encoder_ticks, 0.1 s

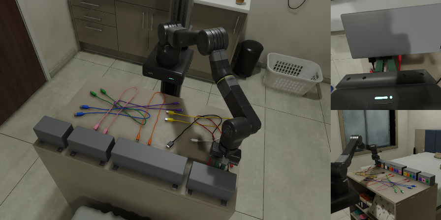R joints -39 72 33 -7 68 41, 707 413 894, 17 -1 -99, 0 -100 1, 10. Torso joints 487. Base. Camera 1232 287 1739, -66 -15 -74, -30 95 7
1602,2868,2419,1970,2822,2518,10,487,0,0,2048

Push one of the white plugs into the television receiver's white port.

1603,2870,2414,1969,2823,2517,0,487,0,0,2048
